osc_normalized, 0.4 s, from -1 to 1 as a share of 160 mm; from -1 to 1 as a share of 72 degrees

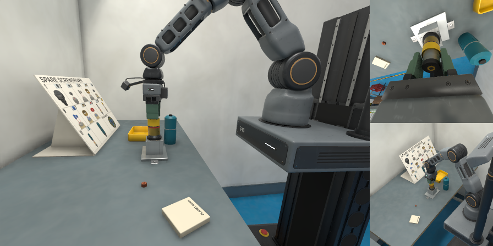R 506 -65 150, -1 0 -100, -9 -100 0, 40. Base. Camera 469 522 259, -12 -97 -23, -99 12 4

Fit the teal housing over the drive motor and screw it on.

[0.001, 0.000, 0.031, 0.000, 0.000, 0.000, -0.06, 0.000, 0.000, 0.000]
